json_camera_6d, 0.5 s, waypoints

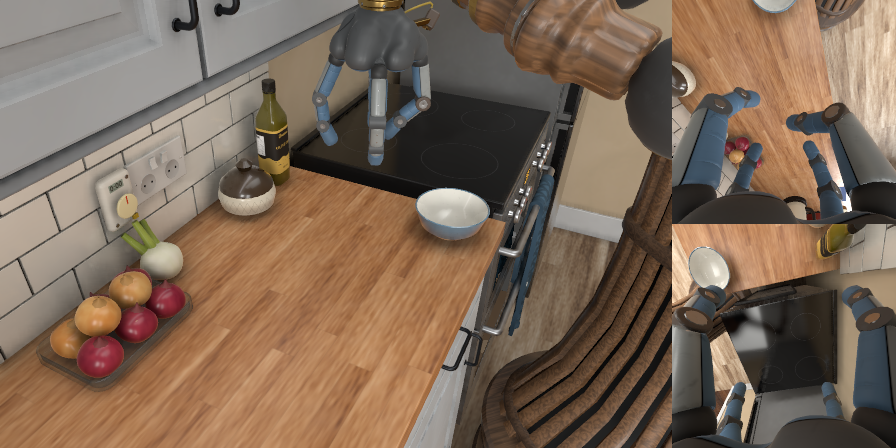R 100 -493 1162, -2 84 54, -10 -54 83, 195, tips 0 -110 179, 109 0 179, 0 109 179, -109 0 179. L 59 -138 824, 0 82 57, 100 2 -4, 63, tips 0 18 172, 59 0 185, 0 -65 184, -59 0 185. Camera 1588, 0 -82 -57
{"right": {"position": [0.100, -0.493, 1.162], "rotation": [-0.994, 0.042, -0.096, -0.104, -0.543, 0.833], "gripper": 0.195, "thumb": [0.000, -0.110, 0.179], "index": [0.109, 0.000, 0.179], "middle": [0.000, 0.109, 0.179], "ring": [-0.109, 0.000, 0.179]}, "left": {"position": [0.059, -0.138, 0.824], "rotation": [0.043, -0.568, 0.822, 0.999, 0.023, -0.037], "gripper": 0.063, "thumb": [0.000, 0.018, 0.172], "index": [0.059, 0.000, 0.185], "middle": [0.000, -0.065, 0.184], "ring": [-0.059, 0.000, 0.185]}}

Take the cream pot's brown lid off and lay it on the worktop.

{"right": {"position": [0.100, -0.493, 1.162], "rotation": [-0.994, 0.041, -0.097, -0.104, -0.544, 0.833], "gripper": 0.195, "thumb": [0.000, -0.110, 0.179], "index": [0.109, 0.000, 0.179], "middle": [0.000, 0.109, 0.179], "ring": [-0.109, 0.000, 0.179]}, "left": {"position": [0.058, -0.138, 0.824], "rotation": [0.043, -0.569, 0.821, 0.999, 0.024, -0.036], "gripper": 0.020, "thumb": [0.000, -0.018, 0.145], "index": [0.037, 0.000, 0.179], "middle": [0.000, -0.055, 0.181], "ring": [-0.037, 0.000, 0.179]}}
